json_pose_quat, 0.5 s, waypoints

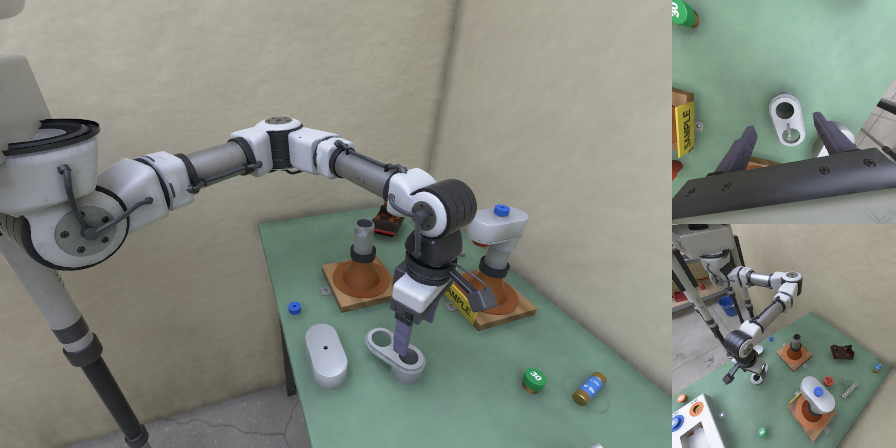R 671 -178 106, 0 1 -100, -91 -42 0, 79. Base. Camera 398 -452 519, 36 78 -51, 91 -41 2
{"arm": {"position": [0.671, -0.178, 0.106], "rotation": [0.003, -0.842, 0.540, 0.003], "gripper": 0.079}, "base": [0.000, 0.000, 0.000]}

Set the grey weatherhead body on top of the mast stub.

{"arm": {"position": [0.669, -0.178, 0.026], "rotation": [0.002, -0.842, 0.540, 0.003]}}
